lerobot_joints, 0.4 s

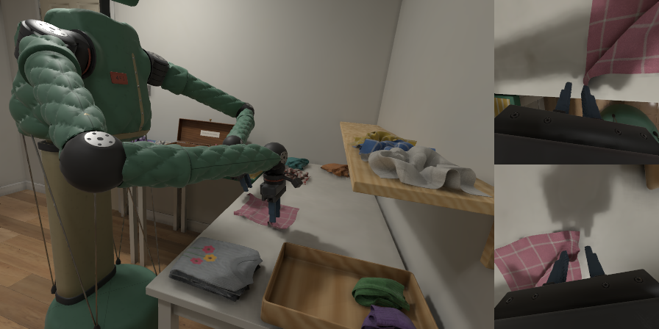R joints 61 30 -79 95 -121 84 71, 789 -39 829, 12 3 -99, -11 -99 -4, 32. L joints 63 48 -95 124 -140 94 61, 608 212 820, 28 30 -91, -27 -88 -38, 20. Torso joints 752. Base. Camera 931 -849 1213, -29 92 -25, 94 32 8
{"right_j1.pos": 61.3, "right_j2.pos": 29.5, "right_j3.pos": -79.0, "right_j4.pos": 95.1, "right_j5.pos": -121.0, "right_j6.pos": 83.7, "right_j7.pos": 70.5, "right_grip.pos": 29, "left_j1.pos": 63.1, "left_j2.pos": 48.2, "left_j3.pos": -95.2, "left_j4.pos": 123.7, "left_j5.pos": -139.6, "left_j6.pos": 94.2, "left_j7.pos": 60.9, "left_grip.pos": 18, "t1.pos": 752.0, "forward.pos": 0.0, "left.pos": 0.0, "turn_left.pos": 0.0}

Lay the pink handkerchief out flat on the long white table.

{"right_j1.pos": 62.4, "right_j2.pos": 31.9, "right_j3.pos": -80.1, "right_j4.pos": 104.0, "right_j5.pos": -127.1, "right_j6.pos": 85.0, "right_j7.pos": 74.0, "right_grip.pos": 15, "left_j1.pos": 62.9, "left_j2.pos": 52.0, "left_j3.pos": -89.0, "left_j4.pos": 125.1, "left_j5.pos": -134.7, "left_j6.pos": 87.4, "left_j7.pos": 65.7, "left_grip.pos": 10, "t1.pos": 751.3, "forward.pos": 0.0, "left.pos": 0.0, "turn_left.pos": 0.0}
